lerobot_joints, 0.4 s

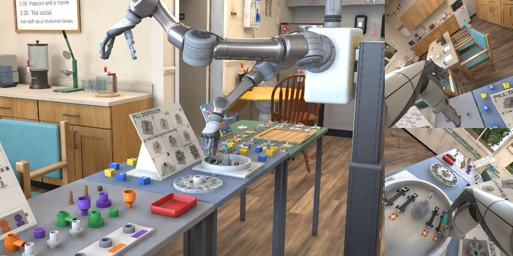R joints 67 37 -100 77 -60 25 121, 564 -12 58, 1 0 -100, 8 100 0, 18, tips 15 27 134, 16 75 135, 7 47 80, -11 43 71. L joints 73 59 -41 84 59 -89 43, 780 379 510, 0 0 -100, -98 -17 0, 104, tips 9 10 133, 25 -112 135, 6 -113 135, -11 -113 131. Torso joints 822. Base. Camera -314 1921 600, 44 -88 -20, -89 -45 0
{"right_j1.pos": 67.1, "right_j2.pos": 37.1, "right_j3.pos": -99.7, "right_j4.pos": 77.4, "right_j5.pos": -59.8, "right_j6.pos": 25.3, "right_j7.pos": 120.8, "right_grip.pos": 17, "right_thumb_x.pos": 14.7, "right_thumb_y.pos": 27.1, "right_thumb_z.pos": 134.1, "right_index_x.pos": 16.2, "right_index_y.pos": 74.9, "right_index_z.pos": 135.4, "right_middle_x.pos": 6.7, "right_middle_y.pos": 47.2, "right_middle_z.pos": 79.8, "right_ring_x.pos": -10.7, "right_ring_y.pos": 43.3, "right_ring_z.pos": 71.1, "left_j1.pos": 72.7, "left_j2.pos": 59.1, "left_j3.pos": -40.5, "left_j4.pos": 84.4, "left_j5.pos": 59.3, "left_j6.pos": -88.7, "left_j7.pos": 42.9, "left_grip.pos": 100, "left_thumb_x.pos": 8.8, "left_thumb_y.pos": 10.0, "left_thumb_z.pos": 133.1, "left_index_x.pos": 24.9, "left_index_y.pos": -112.4, "left_index_z.pos": 134.9, "left_middle_x.pos": 6.5, "left_middle_y.pos": -112.6, "left_middle_z.pos": 135.3, "left_ring_x.pos": -11.3, "left_ring_y.pos": -113.2, "left_ring_z.pos": 131.3, "t1.pos": 822.4, "forward.pos": 0.0, "left.pos": 0.0, "turn_left.pos": 0.0}

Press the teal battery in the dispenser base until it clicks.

{"right_j1.pos": 66.6, "right_j2.pos": 36.7, "right_j3.pos": -99.5, "right_j4.pos": 76.7, "right_j5.pos": -59.6, "right_j6.pos": 25.4, "right_j7.pos": 120.2, "right_grip.pos": 10, "right_thumb_x.pos": 14.8, "right_thumb_y.pos": 29.0, "right_thumb_z.pos": 134.1, "right_index_x.pos": 16.3, "right_index_y.pos": 71.4, "right_index_z.pos": 135.5, "right_middle_x.pos": 6.7, "right_middle_y.pos": 47.2, "right_middle_z.pos": 80.8, "right_ring_x.pos": -10.7, "right_ring_y.pos": 43.3, "right_ring_z.pos": 72.1, "left_j1.pos": 72.7, "left_j2.pos": 59.1, "left_j3.pos": -40.5, "left_j4.pos": 84.4, "left_j5.pos": 59.3, "left_j6.pos": -88.7, "left_j7.pos": 42.9, "left_grip.pos": 100, "left_thumb_x.pos": 8.8, "left_thumb_y.pos": 10.0, "left_thumb_z.pos": 133.1, "left_index_x.pos": 24.9, "left_index_y.pos": -112.4, "left_index_z.pos": 134.9, "left_middle_x.pos": 6.5, "left_middle_y.pos": -112.6, "left_middle_z.pos": 135.3, "left_ring_x.pos": -11.3, "left_ring_y.pos": -113.2, "left_ring_z.pos": 131.3, "t1.pos": 822.4, "forward.pos": 0.1, "left.pos": -0.1, "turn_left.pos": 0.0}
